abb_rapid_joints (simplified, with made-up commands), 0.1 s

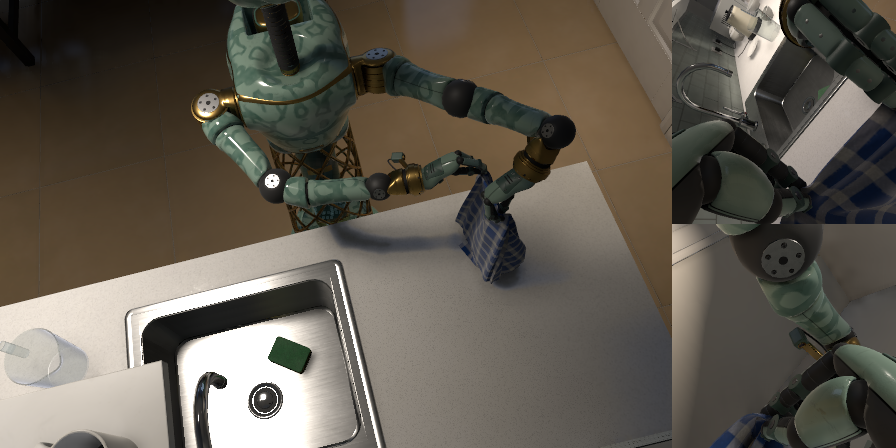R joints 83 -20 96 59 51 -6 -151, 361 323 1174, 12 87 -47, 7 47 88, 0, tips 11 32 105, 18 41 105, 4 43 106. L joints 112 36 121 14 -88 -110 -94, 467 325 1177, 24 5 -97, -17 99 0, 0, tips 15 -33 105, 18 -44 106, 4 -38 104. Torso joints 749. Camera 874 36 2182, -42 -1 -91, 21 97 -11
T_ROB_R: MoveAbsJ [83.2,-20.3,95.6,59.1,51.3,-6.5,-150.6], v10, fine, tool0;
T_ROB_R: g_MoveTo 0.0;
T_ROB_R: Set_thumb [10.7,32.2,104.5];
T_ROB_R: Set_index [18.0,40.8,105.1];
T_ROB_R: Set_middle [3.7,42.9,106.3];
T_ROB_L: MoveAbsJ [112.0,36.2,121.2,14.3,-88.3,-110.1,-94.3], v10, fine, tool0;
T_ROB_L: g_MoveTo 0.0;
T_ROB_L: Set_thumb [15.0,-32.6,105.3];
T_ROB_L: Set_index [18.4,-43.6,105.9];
T_ROB_L: Set_middle [3.6,-38.2,104.0];
Set_torso [749.0];

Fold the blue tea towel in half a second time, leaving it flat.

T_ROB_R: MoveAbsJ [83.2,-20.3,95.6,59.1,51.3,-6.5,-150.7], v10, fine, tool0;
T_ROB_R: Set_thumb [17.4,65.7,86.1];
T_ROB_R: Set_index [14.6,18.5,92.2];
T_ROB_R: Set_middle [4.3,29.6,98.7];
T_ROB_L: MoveAbsJ [111.9,36.4,121.2,14.8,-88.2,-110.1,-94.1], v20, fine, tool0;
T_ROB_L: g_MoveTo 0.5;
T_ROB_L: Set_thumb [17.4,-67.6,85.5];
T_ROB_L: Set_index [15.3,-19.8,92.8];
T_ROB_L: Set_middle [4.4,-29.9,98.6];
